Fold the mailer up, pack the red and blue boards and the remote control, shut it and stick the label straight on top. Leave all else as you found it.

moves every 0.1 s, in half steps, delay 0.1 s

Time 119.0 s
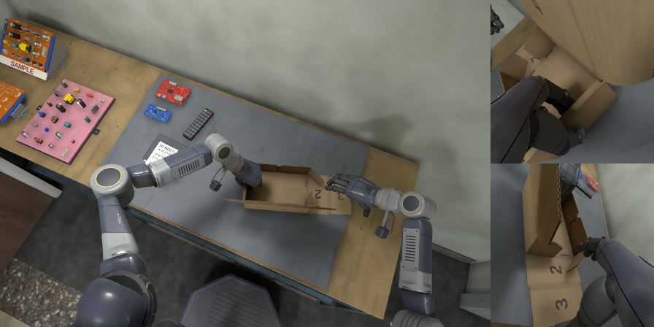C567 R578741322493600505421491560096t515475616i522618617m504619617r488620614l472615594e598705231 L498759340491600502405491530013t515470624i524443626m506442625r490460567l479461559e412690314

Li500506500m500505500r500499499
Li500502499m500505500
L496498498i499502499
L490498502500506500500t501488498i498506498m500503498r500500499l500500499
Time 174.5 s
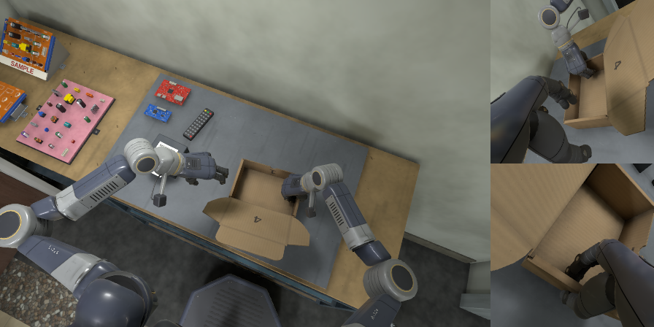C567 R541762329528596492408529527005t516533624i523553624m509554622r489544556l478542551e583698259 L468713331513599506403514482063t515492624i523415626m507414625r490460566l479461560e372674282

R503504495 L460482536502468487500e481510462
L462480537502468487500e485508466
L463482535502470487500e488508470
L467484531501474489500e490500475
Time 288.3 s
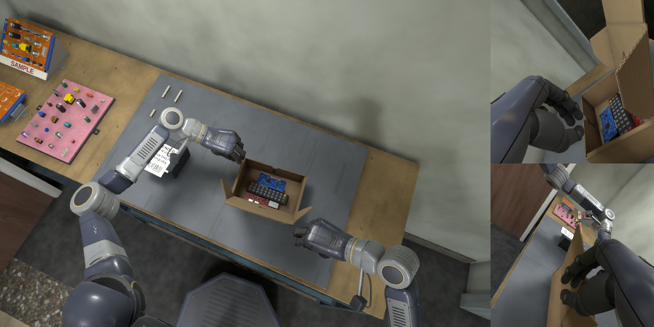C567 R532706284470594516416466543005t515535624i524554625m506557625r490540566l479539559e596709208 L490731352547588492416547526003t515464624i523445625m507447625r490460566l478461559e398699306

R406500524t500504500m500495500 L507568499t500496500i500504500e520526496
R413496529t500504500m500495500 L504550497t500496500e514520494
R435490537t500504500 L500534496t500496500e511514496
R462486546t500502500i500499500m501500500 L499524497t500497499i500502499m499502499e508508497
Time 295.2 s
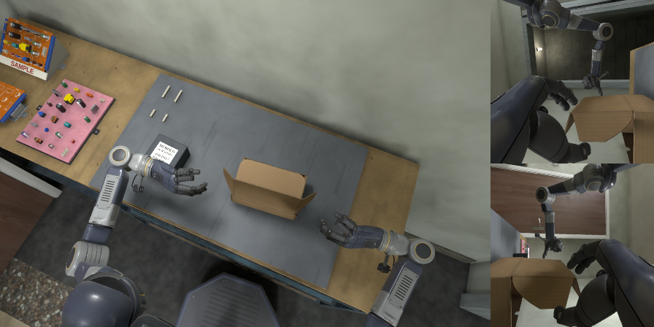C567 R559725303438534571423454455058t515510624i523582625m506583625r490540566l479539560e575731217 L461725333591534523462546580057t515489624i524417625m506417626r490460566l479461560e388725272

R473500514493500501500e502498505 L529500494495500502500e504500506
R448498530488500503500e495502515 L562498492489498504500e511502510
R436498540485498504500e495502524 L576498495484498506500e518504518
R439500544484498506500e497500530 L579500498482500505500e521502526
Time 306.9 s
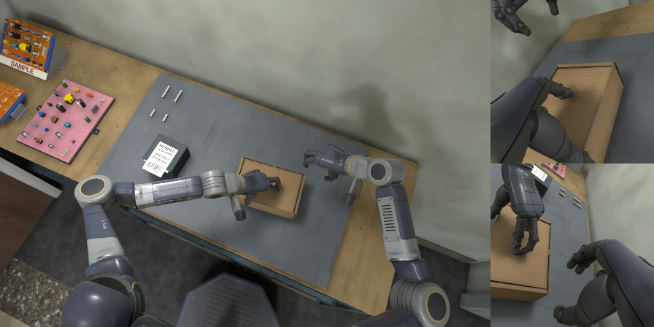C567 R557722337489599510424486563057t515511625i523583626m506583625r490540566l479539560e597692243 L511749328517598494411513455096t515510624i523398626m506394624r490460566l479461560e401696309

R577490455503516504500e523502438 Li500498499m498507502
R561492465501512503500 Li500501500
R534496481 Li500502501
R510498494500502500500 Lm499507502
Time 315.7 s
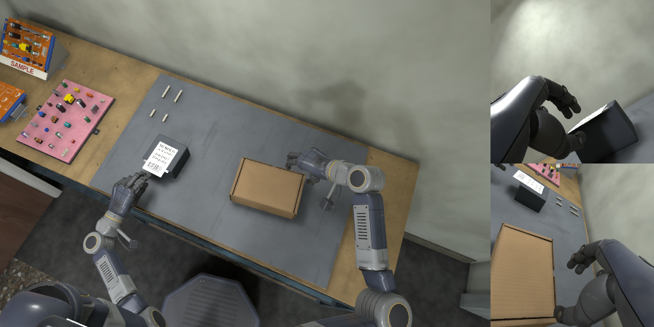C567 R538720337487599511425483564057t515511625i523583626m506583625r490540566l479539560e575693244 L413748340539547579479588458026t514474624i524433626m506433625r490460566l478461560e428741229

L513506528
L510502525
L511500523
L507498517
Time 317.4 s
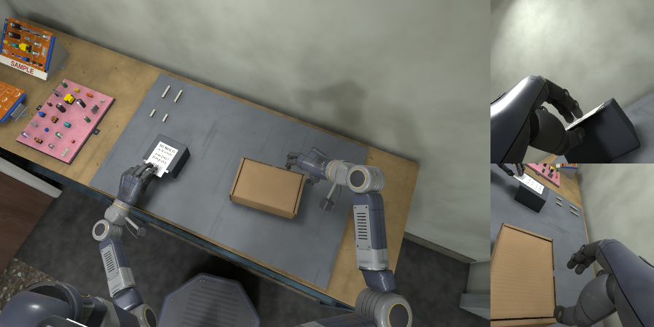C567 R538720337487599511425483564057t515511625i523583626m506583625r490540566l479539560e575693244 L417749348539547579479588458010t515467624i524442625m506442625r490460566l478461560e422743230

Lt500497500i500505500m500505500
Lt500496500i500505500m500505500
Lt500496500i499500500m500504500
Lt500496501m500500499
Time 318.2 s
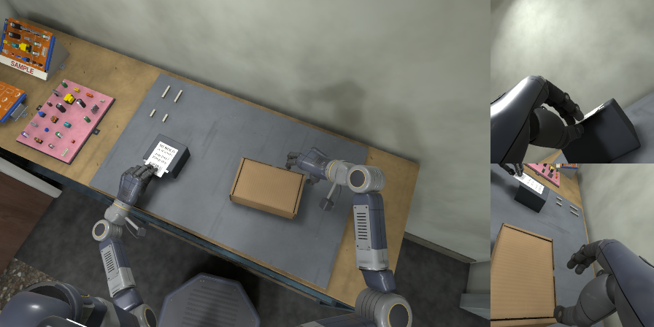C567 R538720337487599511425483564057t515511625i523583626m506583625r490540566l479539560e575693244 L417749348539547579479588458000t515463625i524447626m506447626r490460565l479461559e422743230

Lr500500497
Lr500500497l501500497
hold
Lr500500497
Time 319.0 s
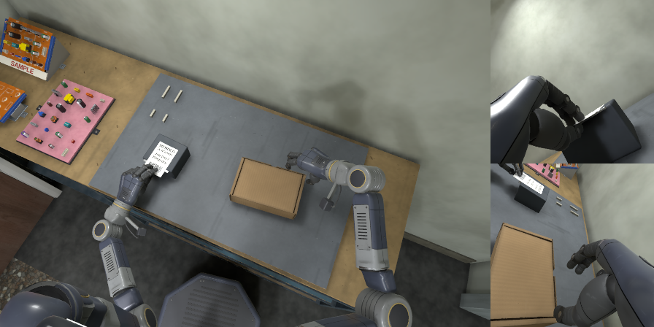C567 R538720337487599511425483564057t515511625i523583626m506583625r490540566l479539560e575693244 L417748348539547579479588458000t515462624i524448626m506448625r491460559l479461553e422743230

L496466498
L496454500500498500500t500491497i498506497m500506497
L497444501r499499499l500499499
L500436504
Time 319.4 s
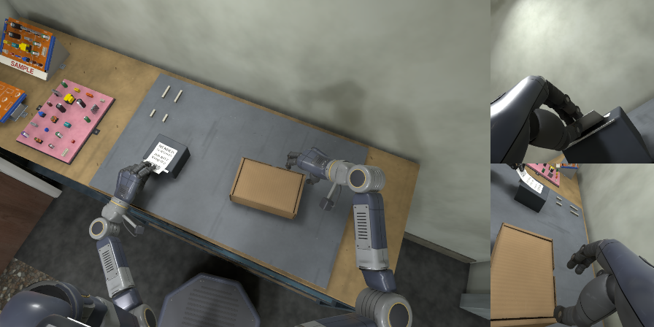C567 R538720337487599511425483564057t515511625i523583626m506583625r490540566l479539560e575693243 L417740349538547579480588458000t515460623i523449625m506449625r491459557l479460552e421743230

L502428505
L501422503i499506498r500498499l500499500
L500426500
L498440499
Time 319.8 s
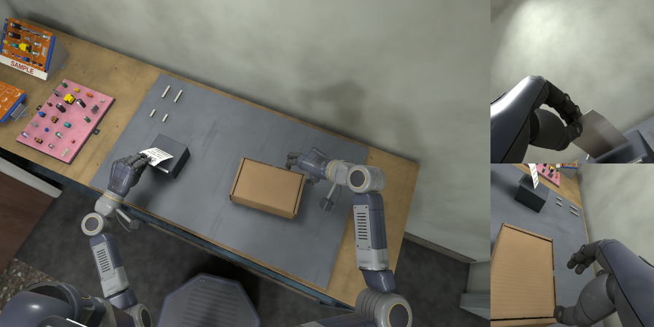C567 R538720337487599511425483564057t515511625i523583626m506583625r490540566l479539560e575693244 L417724350538547579479588457000t515460623i524449625m507449625r490458556l478458551e416744231

L499466497
hold
hold
hold
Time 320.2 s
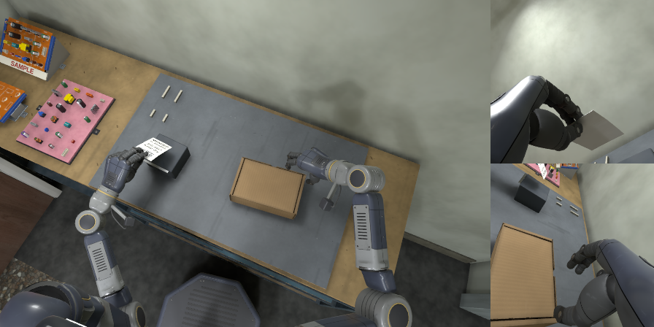C567 R538720337487599511425483564057t515511625i523583626m506583625r490540566l479539560e575693244 L418718350538547579479588458000t515461623i524450625m507449625r490457556l478458551e414745232

hold
hold
L496500498
hold
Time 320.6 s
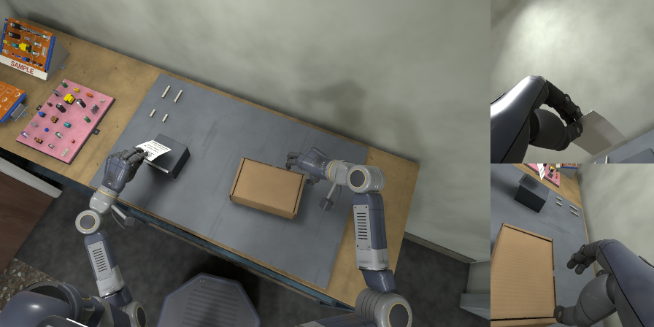C567 R538720337487599511425483564057t515511625i523583626m506583625r490540566l479539560e575693244 L418718350538547579480588458000t515461623i524450625m507449625r490457556l478458551e414745232

L496500498
hold
hold
R519498485504486506500t500503500i500496500m501496501 L524494496496512503500i499504498
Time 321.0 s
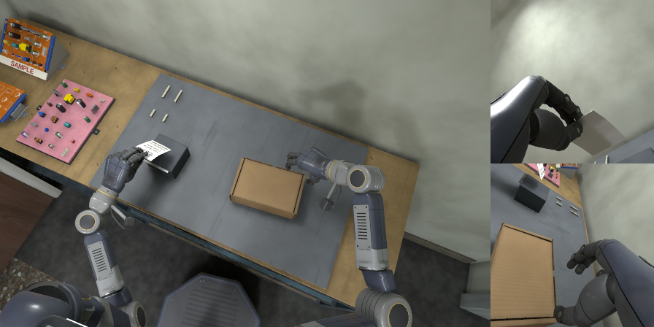C567 R538720337487599511425483564057t515511625i523583626m506583625r490540566l479539560e575693244 L417719350538547579480588458000t515461623i524450625m507449625r490457556l478458551e414745232

R538498472506474512500t500511500i500488500m501489501 L552490494492524507500
R546500469506470514500t500511500m500488501 L568486493488530510500
R544502468508468515500t500511500i500487500m500487500 L572486493488532510500
R539506470509466513500t500511500i500487500m500487500 L572486493489534508500e424498543
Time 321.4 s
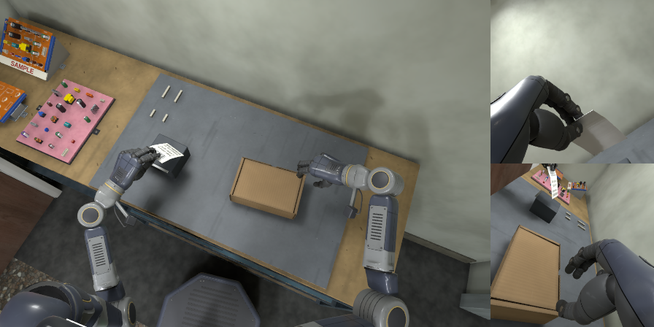C567 R547720331474596512415472545034t515522625i523571626m506570626r490540566l479539560e574697243 L432716348550556566465583457000t515461623i524449625m507449625r490457556l478458551e403746238

R530514475507468512500t500511500i500488500m500488500 L573488491490534506500e419492552
R505534485506476512500t500511499i500493499m500494499 L572492493490534506500
R480554495504484506500t500505499i500496499m500496499e486520515 L578492491493534505500
R468558502501492503500t500501499e486522511 L580494492496534505500
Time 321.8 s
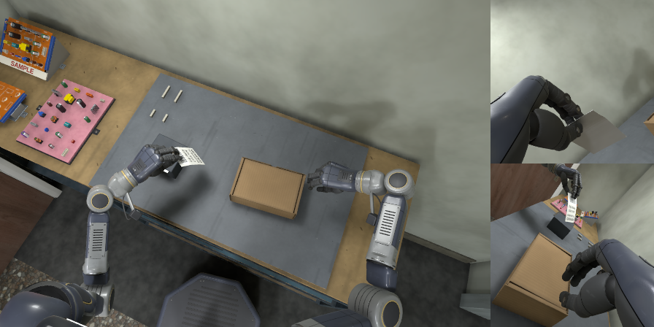C567 R549728328464593511411463527011t515534624i524559625m506559625r490540566l479539560e572699246 L449715346562563547449578462000t515460623i524449625m507449625r490457556l478458551e387743251

R465552508500498500500t500505498i500496499m500495498r500500499l500500499 L580498492496536503500
R476530504t500501500i500500501m500499500r499500500l500499500 L580500492500536500500
Rt500505499i499498499m500497499r500500499 L580502492501536498500
R499498497t501514496i499494498m499494498r500500497l501500498 L580506492501536498500
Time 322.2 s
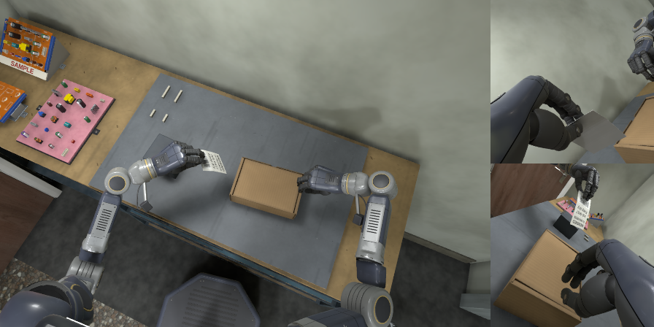C567 R544735329464593510411463526006t515536623i523557625m507556624r490540566l478539559e570703247 L468715344572564527440577477000t515460623i524449625m507449625r490457556l478458551e381737267

Rt500499500i500500499m500501500r500500501l501500500 L580508492500536496500
Rt501504498i500498499m500499499r500500499l500501499 L580512492500534491500
Rt499493503i501504502m500505502r500500502l500500502 L578516491501534489500
Rl500500501 L577518493501534489500
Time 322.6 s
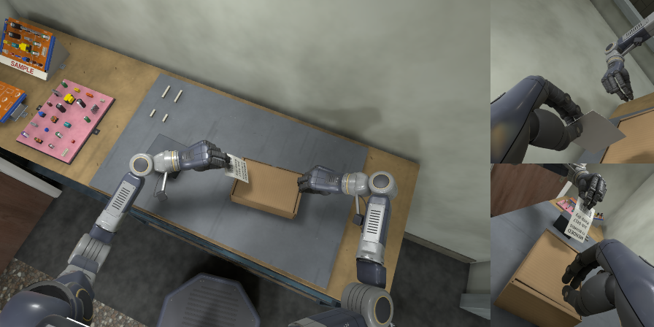C567 R544735329464593511411463526000t516540622i523555624m506555624r490540565l479539559e570703247 L486718342579561506440580493000t515460623i524449625m507449625r490457556l478458551e388732280

L574518494500532487500e553472557
Ri500501500 L574520494501532485500
L572522493501532485500
L568520493500528487500
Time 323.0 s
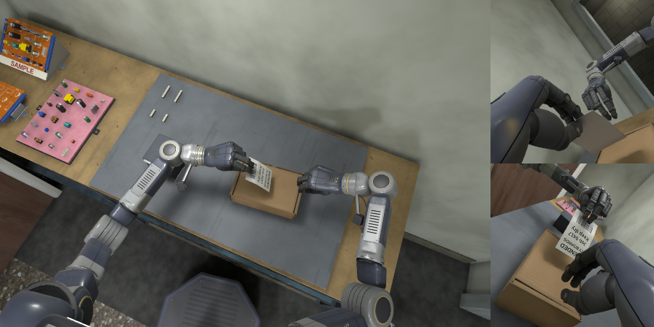C567 R544735329464593511411463526008t515536625i524558625m506558625r490540566l479539560e570703246 L503722340584552485449586508000t515460623i524449625m507449625r490457556l478458551e402725292

L556516494499524488500
L531508495499514493500
hold
R495498497
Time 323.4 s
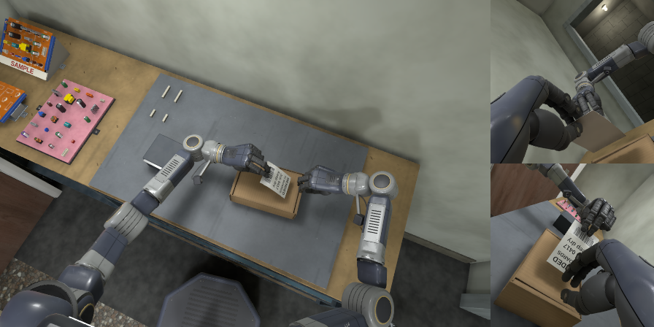C567 R544735329464593511411463526008t515536625i524558625m506558625r490540566l479539560e570703246 L512724339585547475455588513000t515460623i524449625m507449625r490457556l478458551e412720297

L494500499
hold
hold
hold
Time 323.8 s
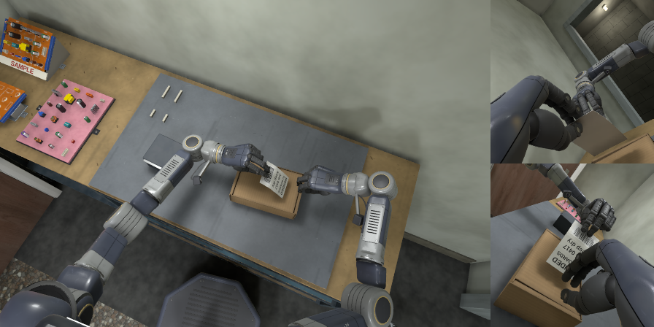C567 R544735329464593511411463526008t515536625i524558625m506558625r490540566l479539560e570703246 L512724339585547475455588513000t515460623i524449625m507449625r490457556l478458551e412720297

R496496498
hold
hold
hold
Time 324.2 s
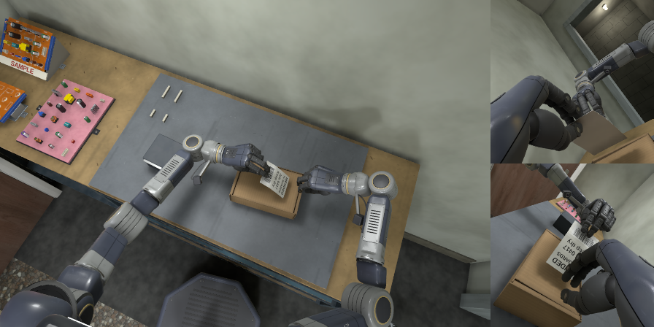C567 R544735329464593511411463526008t515536625i524558625m506558625r490540566l479539560e570703246 L512724339585547475455588513000t515460623i524449625m507449625r490457556l478458551e412720297

hold
L492518498503498499500
L485536499503496499500
L480538499502496501500
R492498498 L479534501504498502500
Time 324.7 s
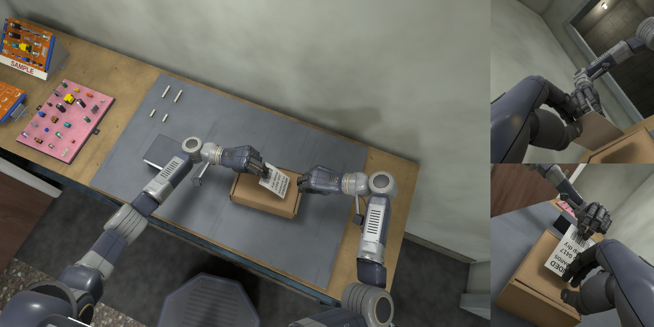C567 R544735329464593511411463526008t515536625i524558625m506558625r490540566l479539560e570703246 L510730339585547478455588513000t515460623i524449625m507449625r490457556l478458551e412722295

R474500503 L479528501503500504500
R455502509 L481522502502500505500
R442502514 L484520501503500508500e489494508
R439502515 L484522501502500510500
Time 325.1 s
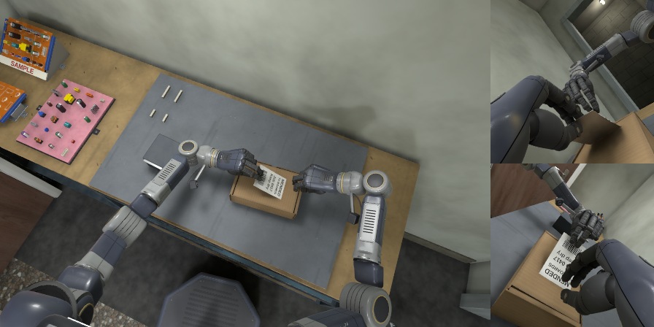C567 R538735331464593511411463526008t515536625i524558625m506558625r490540566l479539560e568705248 L506736340584550479452586514000t515460623i524449625m507449625r490457556l478458551e410722295

R440502513e489506513 L483520503502500510500
R442504514e489504513 L486520502504500511500
R446510511e487508514 L489518499503500512500
R451518510e485512513 L492514498503500512500
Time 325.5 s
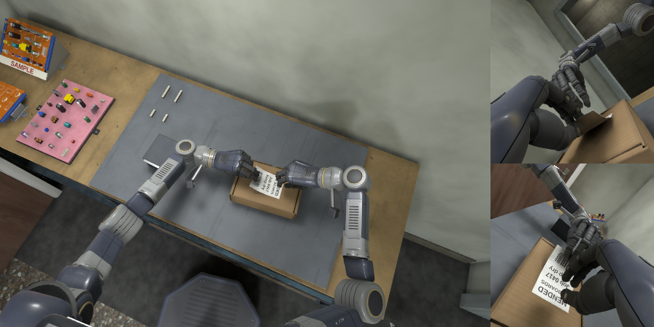C567 R525737335464593510411463526008t515536625i524558625m506558625r490540566l479539560e566707250 L503741341579557480445582516000t515460623i524449625m507449625r490457556l478458551e408722296

R455522509e484512515 L496508498503500508500
R463524509
R475522506 L496498498
R488522501
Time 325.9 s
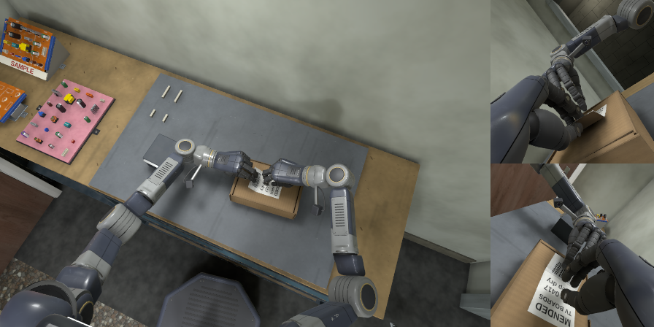C567 R516742337464593510411463526008t515536625i524558625m506558625r490540566l479539560e563710252 L503743341576561481441579517000t515461623i524449625m507449625r490457556l478458551e407721296

R496520498
R498518499
R498518499
R496524498t500498500
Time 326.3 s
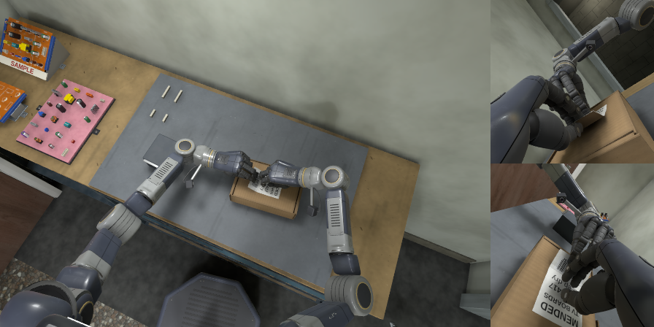C567 R516745337464593511411462526006t515538624i524558625m506558625r490540566l479539560e562711252 L503743341577561481441579517000t515461623i524449625m507449625r490457556l478458551e407721296

hold
R492518498t499493502
Rt499490503 Lt501490497i499504500
Rt499487504
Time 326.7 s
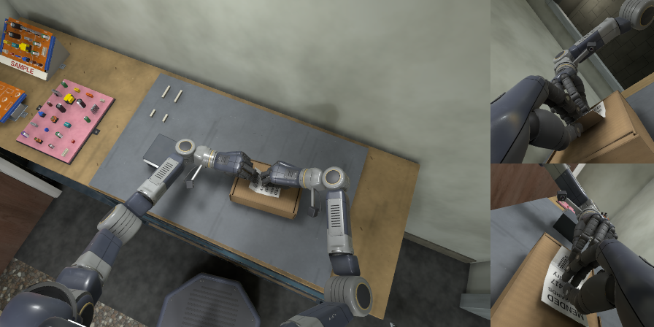C567 R516747337464593511411462526000t516544621i524558625m506558625r490540566l479539560e561711252 L503743341576562481441579517000t515461624i524449625m507450625r490457556l478458551e408721296

Rt499485504 Lt500493497i499503499m499504498
Rt499484505 L496494500t500498499i499501499m500501499
Rt499482505 L491490500t500501500i500499500m500499500
Rt499481505 L480490504t500502500i500497500m500498500
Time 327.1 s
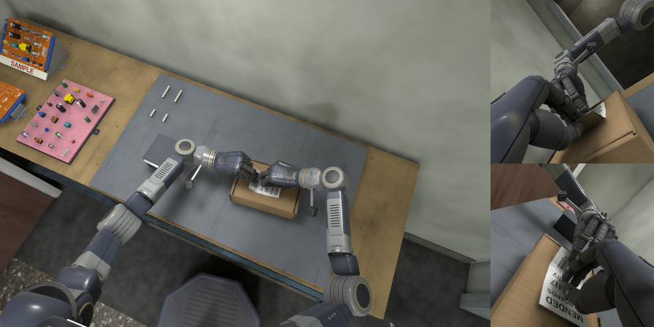C567 R516746337464592511411462526000t516543622i524558625m506558625r490540566l479539560e561711252 L503743341576562481441579517000t515462624i524449625m507450625r490457556l478458551e407721296

Rt499480505 L470492508t500502500i501496500m500496501
R495516497t499478505 L463492511t500501499i500495500m500495500
Rt498475505 L460490514t500503499i500492500m500491500r500502504l501502502
Rt498472505 L447482517t500503498l500501503
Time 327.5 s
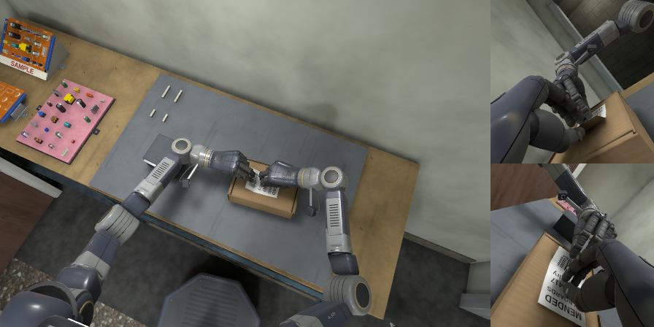C567 R515747338463592511411462526000t516545622i524558625m506558625r490540566l479539560e561712252 L499743342576561480441579517007t515468625i525446625m507446625r490457556l478458551e405722296

Rt498470505 L432472521i500495500r500502507l501502505
Rt498469505 L421460522t499500498l500501503
Rt498468505 L416448522r500500504l501502503e449488504
Rt498470505 L417440515t498498499i499499500r500500502l501501503
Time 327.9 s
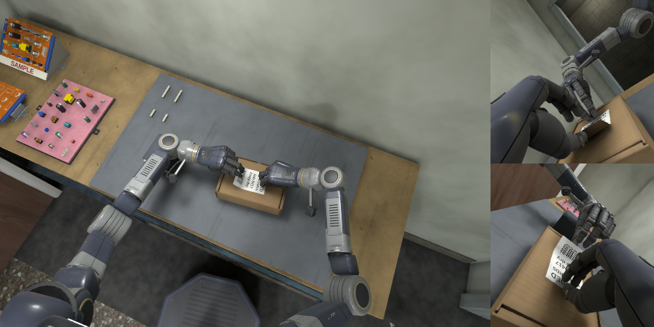C567 R515746338463592511411461526002t515542622i524558625m506558625r490540566l479539560e561712252 L485737346577561481441579517018t516472623i524439625m507439625r490460563l478460556e396721296

Rt499471504 L426438506t499499500r500500502
Rt499471504 L431436504r500500502l500500502
Rt499470504 L436438504t500499501
L443446503
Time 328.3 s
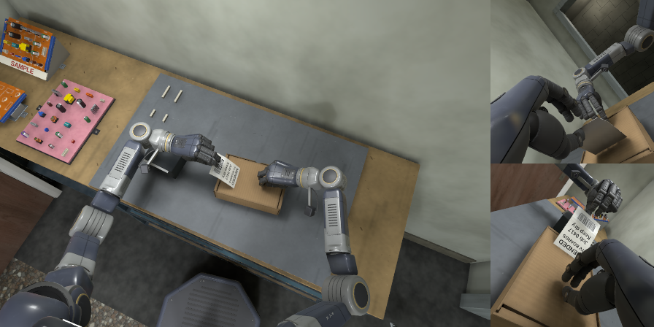C567 R514746338463592511411462526004t515539623i524558625m506558625r490540566l479539560e561712252 L468723348577561481441579517017t515471623i523438625m507439625r490460565l479461559e386719295

Rt499468504 L457458501t500499501e471484504
L478476500e483488503
Rt499467503 L496492500
hold
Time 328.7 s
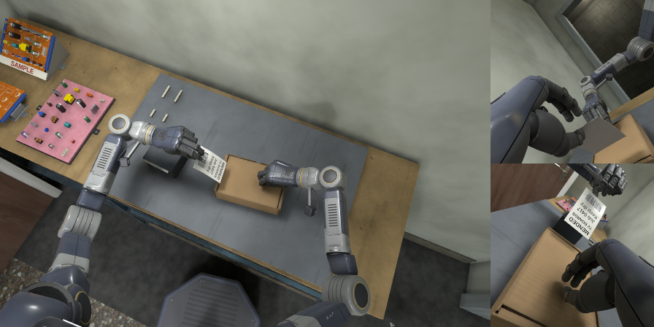C567 R514746338463592511411462526005t515538624i524558625m506558625r490540566l479539560e561711252 L459715348577561481441579517016t515470624i523438625m507439625r490460566l479461559e382717295

Rt499467502
hold
Rt499467502
L504500500
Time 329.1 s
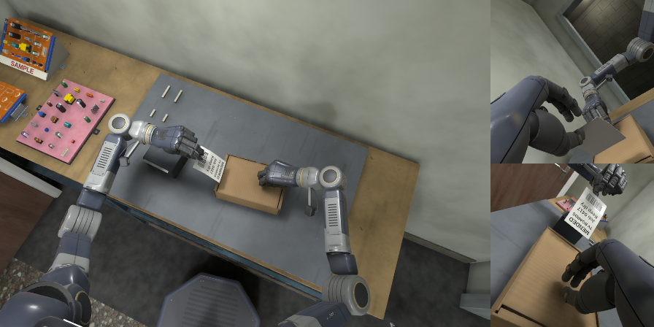C567 R514746338463592511411462526005t515538623i524558625m506558625r490540566l479539560e561712253 L460716348577561481441579517016t515470624i523438625m507439625r490460566l479461559e382717295

L509500500t500501500
Rt500468503
Lt501501500
hold
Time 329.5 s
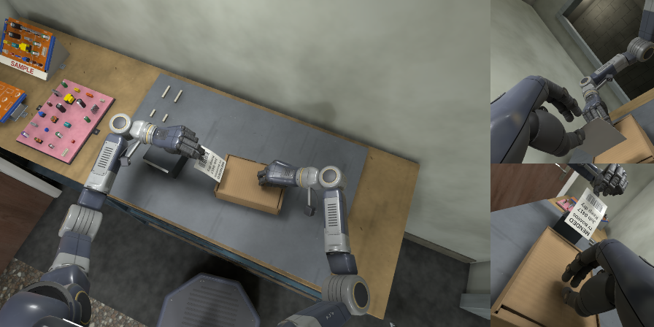C567 R514746338463592511411462526006t515537623i524558625m506558625r490540566l479539560e561711252 L461716349577561481441579517017t515471624i523438625m507439625r490460566l479461559e383717296

hold
Rt499470504
Rt499472504
hold
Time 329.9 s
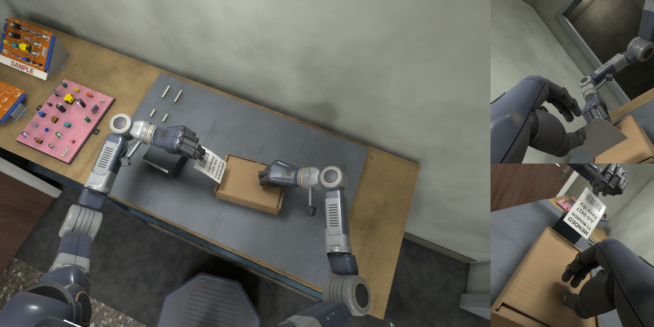C567 R515745338463592511411462526008t515535624i524558625m506558625r490540566l479539560e561711252 L461716348577561481441579517017t515471624i523438625m507439625r490460566l479461559e383717296

R504522495 L507500499
R504510495t499473502 L523502498498500499500
R509496495 L542504496497500496500t500499500
R521484493t500476502e512488494 L552504494496500494500
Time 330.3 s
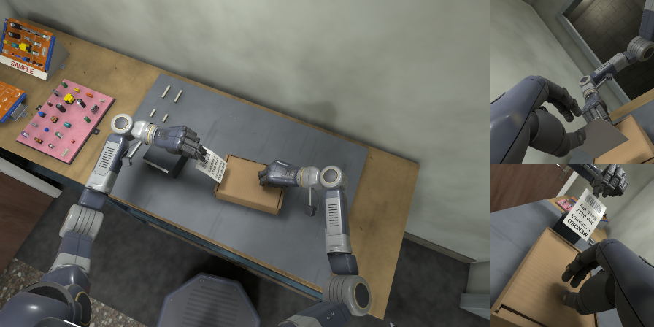C567 R514745337464593511411462526013t515530625i524558625m506558625r490540566l479539560e562711252 L464716348577561480442580517017t515471624i523438625m507439625r490460566l479461559e385718296

R536474486t500484501e517482493 L553502492497500492500
R546468482t500495500e518482491 L551502491499500493500t499500500
R550464480502498501500t500515499e517480493 L549504490498500495500
R547470481t500522498 L549506490498500495500
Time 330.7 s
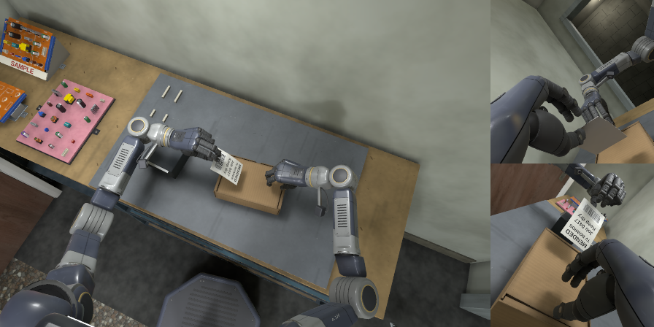C567 R523739335464593511411463526031t515512627i524558625m506558625r490540566l479539560e566707250 L476717347580556479446583515017t515470624i523438625m507439625r490460566l479461559e391719297

R540474486500498500500t500520498 L546506491499500493500
R522486491t500512498 L545506491497500492500
R506494496 L544506488496500494500
L541508489498500495500
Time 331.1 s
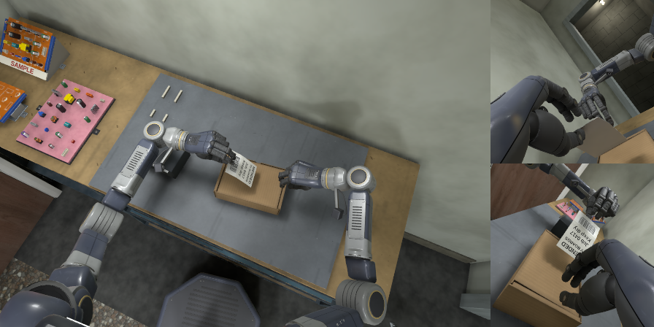C567 R530735333464593510411462525009t515534625i524558625m506558625r490540566l479539560e567705249 L487718345583552477450586513017t515470624i523438625m507439625r490460566l479461559e398720297

L539508488501500494500t500501500e522500504
L538508485499500493500e521500503
L535506488498500495500
L520504492
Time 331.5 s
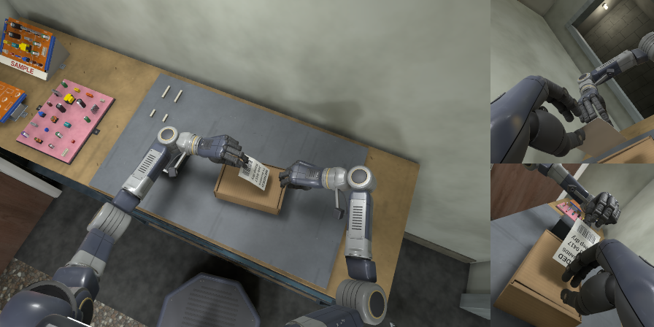C567 R530735333464593510411462525008t515535625i524558625m506558625r490540566l479539560e567705249 L496720343585548476454588513017t515471624i523438625m507439625r490460566l479461559e402721297

L504502495
hold
hold
hold
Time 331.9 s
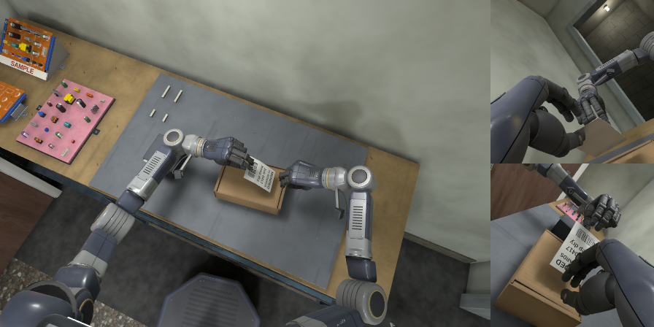C567 R530735333464593510411462525008t515535625i524558625m506558625r490540566l479539560e567705249 L498720343585547476455588512018t515471624i523438625m507439625r490460566l479461559e403721297

Lt501499500
L496498498
L493498497
hold
